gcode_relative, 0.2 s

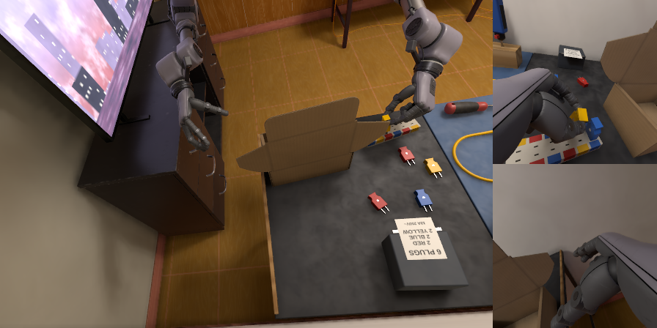R 406 -228 185, 40 75 -53, 89 -46 3, 96, tips 15 -12 123, 26 105 124, 5 106 125, -16 106 122, -40 102 103. L 401 254 89, 11 -72 -68, -99 -14 -1, 6, tips 15 -32 124, 22 -60 125, 5 -45 62, -12 -43 56, -28 -40 51. Base. Camera 870 -55 700, -53 -15 -83, 5 98 -20

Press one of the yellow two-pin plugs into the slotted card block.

T2 G91 G1 X-2.8 Y-6.3 Z-2.7 A-5.2 B5.5 C6.3 S0.0
